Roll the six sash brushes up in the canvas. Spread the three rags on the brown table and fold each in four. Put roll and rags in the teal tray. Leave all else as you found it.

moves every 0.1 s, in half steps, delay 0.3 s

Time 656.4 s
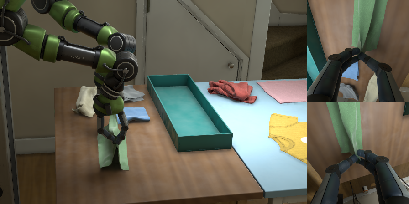C524 R476674574521598502597479510000t500493645i512506647m488505646e400588568 L469675631520598503403520490000t500509645i512496647m488496646e406591677

R526470510501496490500 L519468510500496488500
R528470509503496489500 L521468509502496487500
R529472511503496489500 L522470511502496487500
R529474511500496488500 L525472511503496489500
R526480510500496491500 L522476511501496490500
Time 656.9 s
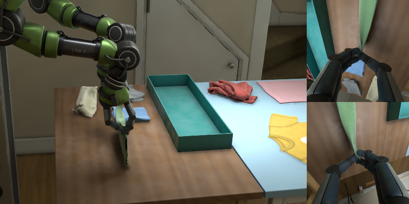C524 R482667576529595504595470513000t500493645i512506647m488504646e399588567 L474667633529596504405529487000t500509645i512496647m488496646e404591679

R520484507501498493500 L517482509
R512490505 L507490505500498496500
L501496502501500497500
hold
hold
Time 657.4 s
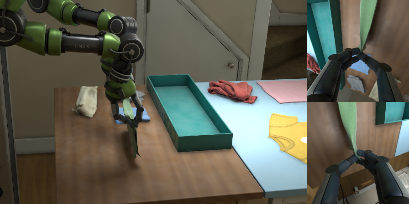C524 R488663578535593505592465514000t500493645i512506647m488504646e400588567 L479662635535594505408535485000t500509645i512496647m488496646e403591679

hold
hold
hold
hold
hold
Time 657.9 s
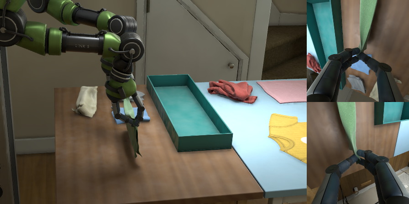C524 R488662578536593506592464514000t500493645i512506647m488504646e401588567 L479662635536593506408536485000t500509645i512496647m488496646e403591679

hold
hold
hold
hold
hold
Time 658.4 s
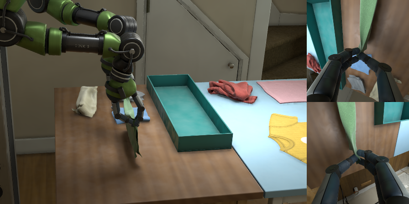C524 R488662578535593506592464514000t500493645i512506647m488504646e401588567 L479662635536593506408536485000t500509645i512496647m488496646e403591679

hold
hold
hold
hold
R495506498 L495506498
